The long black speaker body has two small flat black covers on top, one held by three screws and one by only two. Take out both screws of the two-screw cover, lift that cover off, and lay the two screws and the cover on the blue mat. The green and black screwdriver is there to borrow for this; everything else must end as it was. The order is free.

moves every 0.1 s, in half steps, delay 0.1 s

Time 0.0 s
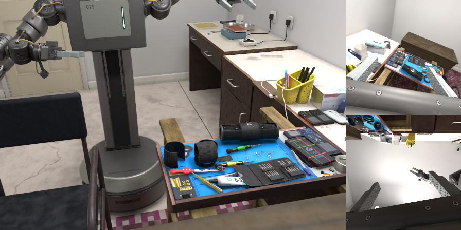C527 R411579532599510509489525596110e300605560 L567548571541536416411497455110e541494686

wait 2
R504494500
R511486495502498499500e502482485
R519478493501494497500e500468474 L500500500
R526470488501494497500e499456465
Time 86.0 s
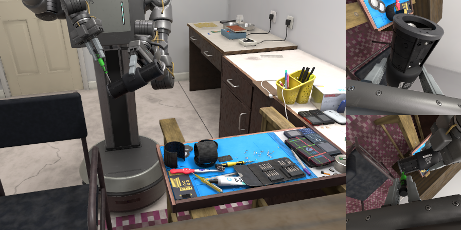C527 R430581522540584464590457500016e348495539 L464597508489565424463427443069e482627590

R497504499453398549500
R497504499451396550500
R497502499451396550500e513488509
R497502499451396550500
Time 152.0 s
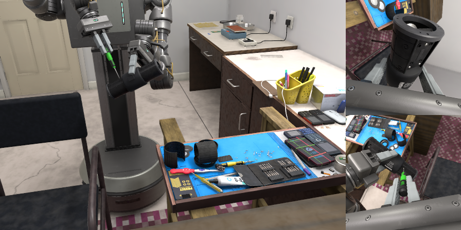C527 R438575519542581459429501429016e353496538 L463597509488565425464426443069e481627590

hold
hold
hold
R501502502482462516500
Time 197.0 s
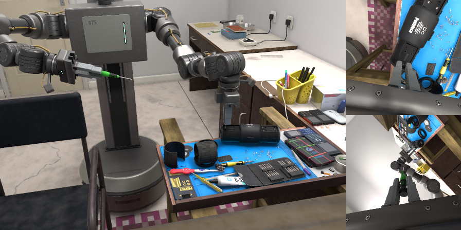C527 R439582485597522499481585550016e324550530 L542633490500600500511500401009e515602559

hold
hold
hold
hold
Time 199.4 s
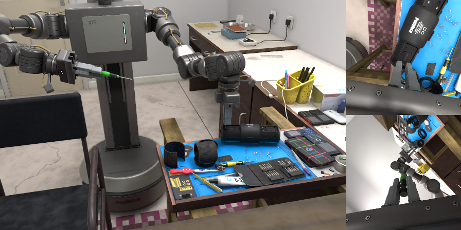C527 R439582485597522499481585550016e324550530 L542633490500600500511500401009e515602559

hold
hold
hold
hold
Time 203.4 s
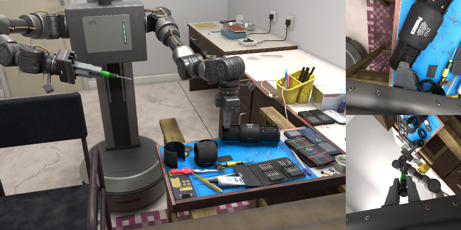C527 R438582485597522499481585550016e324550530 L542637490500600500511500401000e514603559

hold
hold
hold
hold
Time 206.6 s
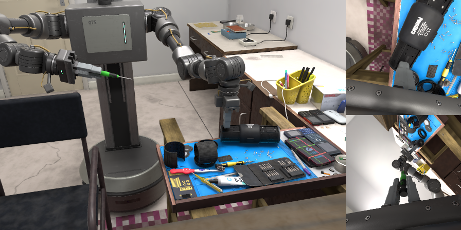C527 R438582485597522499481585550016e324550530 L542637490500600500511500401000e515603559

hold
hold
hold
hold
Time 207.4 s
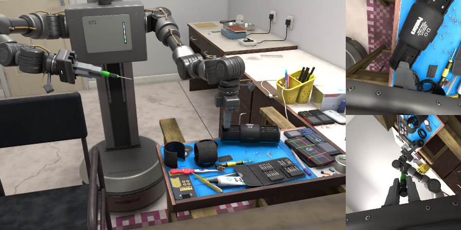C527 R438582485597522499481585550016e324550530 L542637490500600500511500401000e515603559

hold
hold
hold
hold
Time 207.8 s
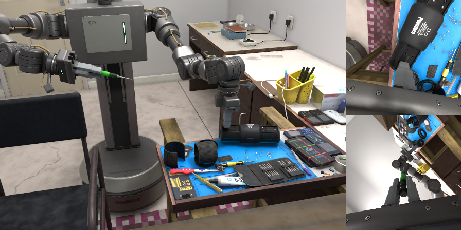C527 R438582485597522499481585550016e324550530 L542637490500600500511500401000e515603559

hold
hold
hold
hold
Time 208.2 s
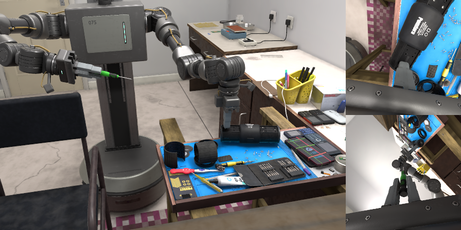C527 R438582485597522499481585550016e324550530 L542637490500600500511500401000e515603559

hold
hold
hold
hold
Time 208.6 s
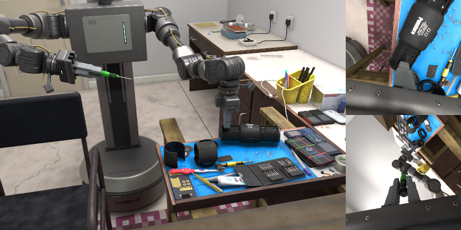C527 R438582485597522499481585550016e324550530 L542637490500600500511500401000e515603559

hold
hold
hold
hold
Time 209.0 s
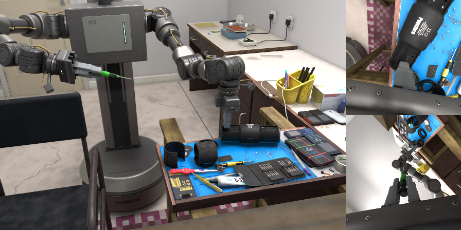C527 R438582485597522499481585550016e324550530 L542637490500600500511500401000e515603559

hold
hold
hold
hold
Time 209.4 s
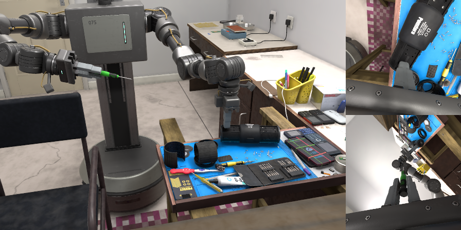C527 R438582485597522499481585550016e324550530 L542637490500600500511500401000e515603559

hold
hold
hold
hold
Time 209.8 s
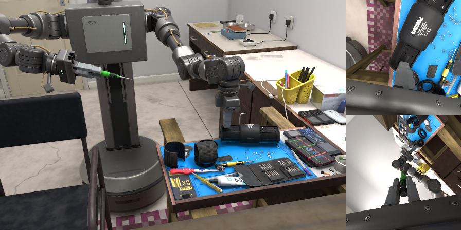C527 R438582485597522499481585550016e324550530 L542637490500600500511500401000e515603559

hold
hold
hold
hold
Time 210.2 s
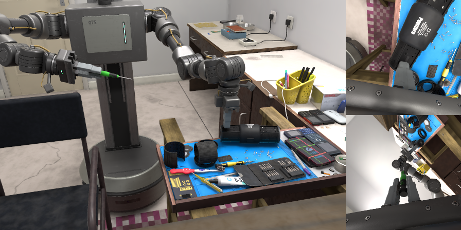C527 R438582485597522499481585550016e324550530 L542637490500600500511500401000e515603559

hold
hold
hold
hold
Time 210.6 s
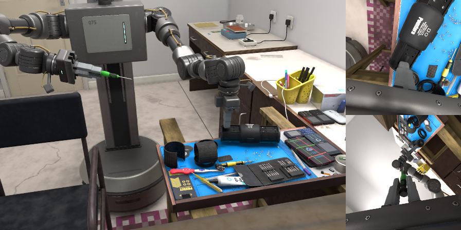C527 R438582485597522499481585550016e324550530 L542637490500600500511500401000e515603559

hold
hold
hold
hold
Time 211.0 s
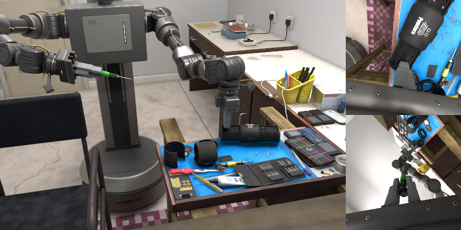C527 R438582485597522499481585550016e324550530 L542637490500600500511500401000e515603559

hold
hold
hold
hold
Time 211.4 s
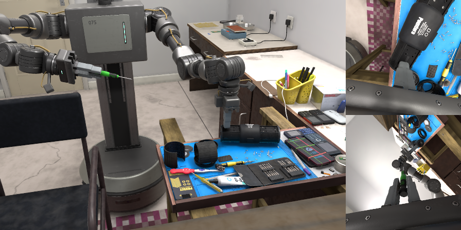C527 R438582485597522499481585550016e324550530 L542637490500600500511500401000e515603559

hold
hold
hold
hold
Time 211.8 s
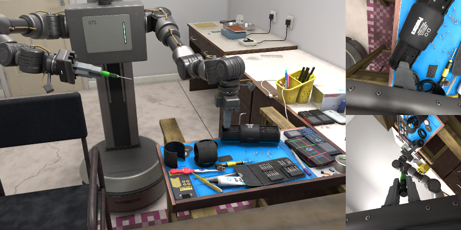C527 R438582485597522499481585550016e324550530 L542637490500600500511500401000e515603559

hold
hold
hold
hold
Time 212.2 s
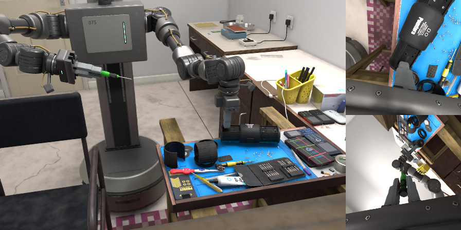C527 R438582485597522499481585550016e324550530 L542637490500600500511500401000e515603559

hold
hold
hold
hold
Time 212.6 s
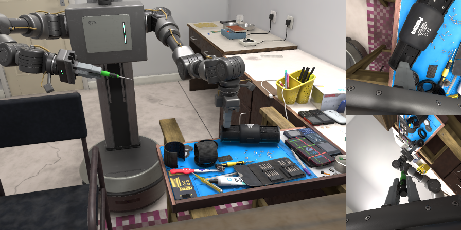C527 R438582485597522499481585550016e324550530 L542637490500600500511500401000e515603559

hold
hold
hold
hold
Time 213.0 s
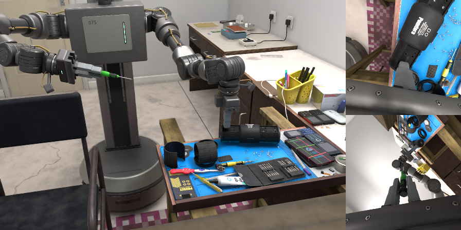C527 R438582485597522499481585550016e324550530 L542637490500600500511500401000e515603559

hold
hold
hold
hold
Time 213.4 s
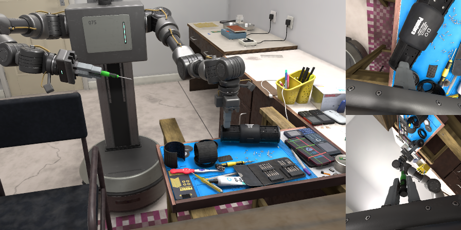C527 R438582485597522499481585550016e324550530 L542637490500600500511500401000e515603559

hold
hold
hold
hold
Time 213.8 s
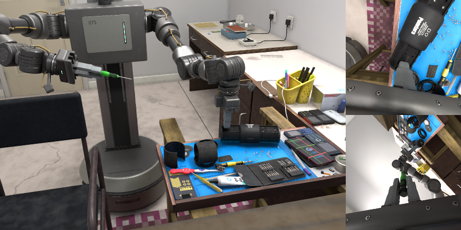C527 R438582485597522499481585550016e324550530 L542637490500600500511500401000e515603559

hold
hold
hold
hold
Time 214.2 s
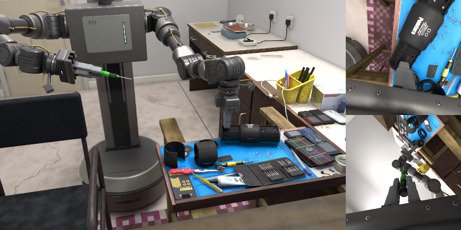C527 R438582485597522499481585550016e324550530 L542637490500600500511500401000e515603559

hold
L500500500500500500510
L500498500500502500509
L499496498500514500500
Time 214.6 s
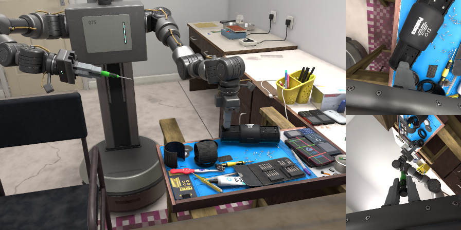C527 R438582485597522499481585550016e324550530 L542637490500600500511500401000e515603559

L498496497502524499500
L498496497502520499500
hold
hold
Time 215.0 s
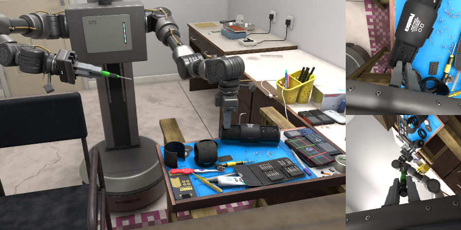C527 R439582485597522499481585550016e324550530 L542637489500600501500501400008e514602558

hold
hold
hold
hold
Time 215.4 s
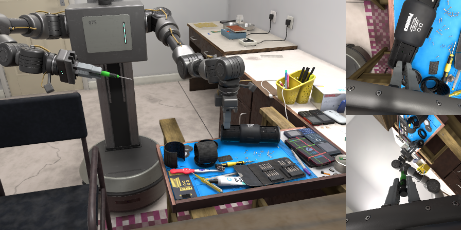C527 R439582485597522499481585550016e324550530 L542636489500600501499501400008e514602558

hold
hold
hold
hold
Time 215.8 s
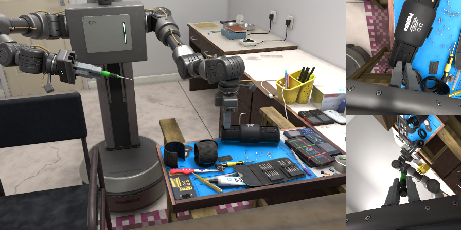C527 R439582485597522499481585550016e324550530 L542637489500600501499501400008e514602558

hold
hold
hold
hold
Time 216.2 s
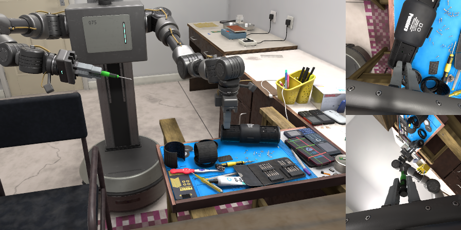C527 R439582485597522499481585550016e324550530 L542637489500600501499501400008e514602558

hold
hold
hold
hold
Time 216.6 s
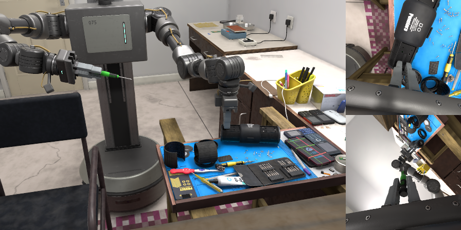C527 R439582485597522499481585550016e324550530 L542637489500600501499501400008e514602558

hold
hold
hold
hold
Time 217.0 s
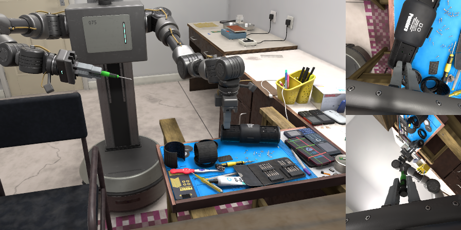C527 R439582485597522499481585550016e324550530 L542637489500600501499501400008e514602558

hold
hold
hold
hold
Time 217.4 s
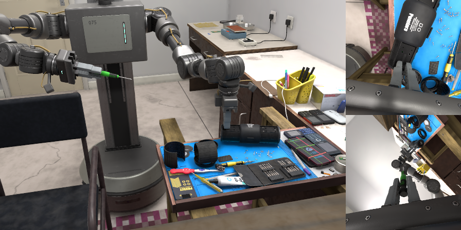C527 R439582485597522499481585550016e324550530 L542637489500600501499501400008e514602558

hold
L501500502500502500500
L502500503503510501500
L503500505503514501500
L502500503502510499500
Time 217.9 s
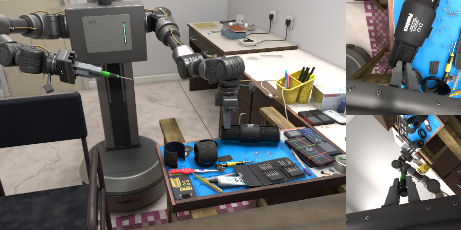C527 R439582485597522499481585550016e324550530 L542637489500600502497502400008e515602558

L501504502
L500504500500502500500
L500506500
hold
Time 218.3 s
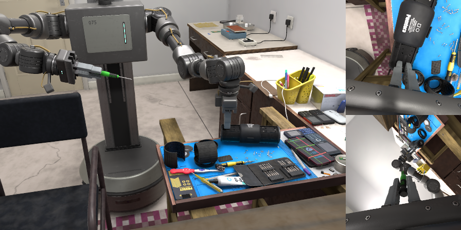C527 R439582485597522499481585550016e324550530 L543637490501600503492503400008e515602559

L498504501
hold
hold
L500500500
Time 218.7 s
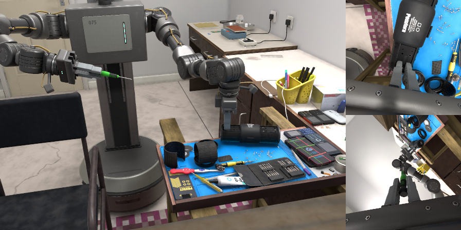C527 R439582485597522499481585550016e324550530 L542638490500600502492503400008e515602559

hold
hold
hold
L501500502500500500492
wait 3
